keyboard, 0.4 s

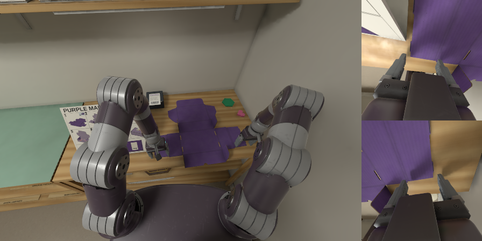R 366 723 394, -8 100 -2, 99 9 14, 80. L -116 722 326, 8 100 -5, 99 -7 14, 80. Base. Head 0 52. Camera 754, 0 79 61, 100 0 0

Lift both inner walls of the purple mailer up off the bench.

R> a3 f18 s1 L> d2 f17 k2
